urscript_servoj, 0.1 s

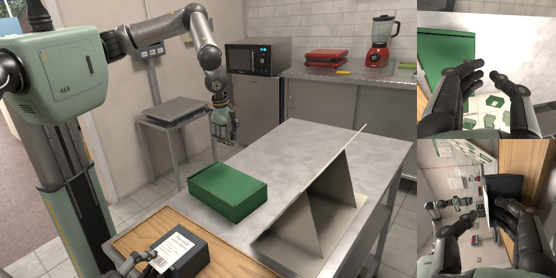R joints 35 57 -81 68 11 62 -128, 526 -262 947, 32 94 -11, -3 -10 -99, 30, tips 0 -25 145, 23 23 147, 0 23 147, -23 23 146. L joints 106 33 -122 101 -72 2 43, 541 246 1048, 6 17 -98, 38 91 18, 10, tips 0 15 145, 23 -13 147, 0 -13 147, -23 -13 147. Torso joints 884. Base. Camera 917 -616 1516, -43 79 -44, 90 42 -11
servoj([0.6071, 1.0013, -1.4202, 1.1824, 0.1937, 1.0888, -2.2277]) # right
rq_move(194) # right
set_thumb([0.000, -0.025, 0.145]) # right
set_index([0.023, 0.023, 0.147]) # right
set_middle([0.000, 0.023, 0.147]) # right
set_ring([-0.023, 0.023, 0.146]) # right
servoj([1.8551, 0.5827, -2.1348, 1.7638, -1.2603, 0.0312, 0.7436]) # left
rq_move(235) # left
set_thumb([0.000, 0.015, 0.145]) # left
set_index([0.023, -0.013, 0.147]) # left
set_middle([0.000, -0.013, 0.147]) # left
set_ring([-0.023, -0.013, 0.147]) # left
set_torso([0.884])
set_base([0.000, 0.000, 0.0000])

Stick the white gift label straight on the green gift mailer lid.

servoj([0.6076, 1.0006, -1.4208, 1.1819, 0.1934, 1.0880, -2.2279]) # right
rq_move(196) # right
set_thumb([0.000, -0.023, 0.145]) # right
set_index([0.023, 0.021, 0.147]) # right
set_middle([0.000, 0.021, 0.147]) # right
set_ring([-0.023, 0.021, 0.146]) # right
rq_move(236) # left
set_thumb([0.000, 0.014, 0.145]) # left
set_base([0.000, 0.000, -0.0004])
